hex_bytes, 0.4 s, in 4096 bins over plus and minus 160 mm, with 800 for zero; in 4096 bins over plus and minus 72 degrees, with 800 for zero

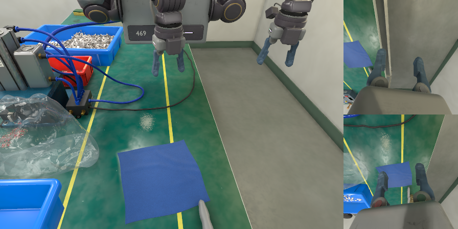R -3 279 506, 0 100 1, 94 0 33, 60. L 287 251 515, 1 100 1, 99 0 -13, 60. Base. Camera 494, 1 66 75, 100 -2 0

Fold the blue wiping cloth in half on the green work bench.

5595109D08027FC54359841A4E3A2B7FF802A3659C800800800
